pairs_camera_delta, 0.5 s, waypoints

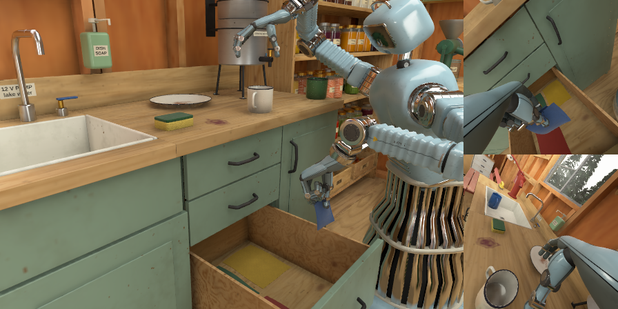R 88 -345 1136, 0 95 32, -100 1 -3, 108, tips 16 23 126, 25 155 127, 7 155 127, -11 156 122, -28 156 103. L 247 136 928, 25 97 8, 68 -11 -72, 0, tips 19 -76 127, 18 -100 127, 7 -65 81, -10 -64 60, -21 -62 53. Camera 1113, 0 -95 -32

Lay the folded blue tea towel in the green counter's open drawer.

R: position x=+0 y=+0 z=+0 | L: position x=+25 y=+188 z=+53 rotation rx=-9.7 ry=+3.7 rz=-9.8 thumb thumb_x=-2 thumb_y=-4 thumb_z=-1 index index_x=-1 index_y=+1 index_z=+0 middle middle_x=+1 middle_y=+2 middle_z=-5 ring ring_x=+0 ring_y=+0 ring_z=+0 little little_x=+0 little_y=+0 little_z=+0
